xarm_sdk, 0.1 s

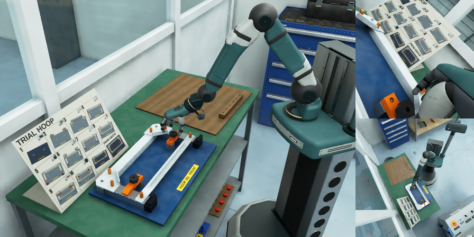R 553 -190 909, 15 -6 -99, 91 -38 16, 34, tips 14 11 124, 15 77 125, 6 44 74. Base. Camera 896 926 1746, -27 -79 -55, -95 31 1
arm.set_servo_cartesian([552.9, -189.6, 908.9, 170.9, 0.1, 67.5])
arm.set_gripper_position(305)
arm.move_thumb(14.1, 11.1, 124.4)
arm.move_index(14.7, 77.5, 124.9)
arm.move_middle(6.0, 43.7, 74.3)
base.move(0.0, 0.0, 0.0)

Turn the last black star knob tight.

arm.set_servo_cartesian([563.4, -180.3, 908.9, 170.9, 0.1, 68.5])
arm.set_gripper_position(283)
arm.move_thumb(17.8, 13.2, 124.9)
arm.move_index(14.5, 77.6, 124.9)
arm.move_middle(6.0, 43.7, 74.5)
